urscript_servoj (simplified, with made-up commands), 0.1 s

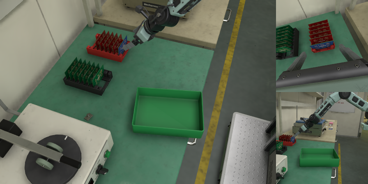R joints -23 58 -7 83 -115 10 -46, 935 69 107, 72 0 -70, 0 -100 0, 110. Torso joints 765. Camera 571 830 828, 25 -55 -80, -93 -37 -4
servoj([-0.4083, 1.0186, -0.1261, 1.4516, -2.0134, 0.1811, -0.8027])
rq_move(0)
set_torso([0.765])

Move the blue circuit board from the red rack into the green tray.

servoj([-0.4222, 1.0597, -0.1578, 1.3997, -1.9754, 0.1558, -0.8200])
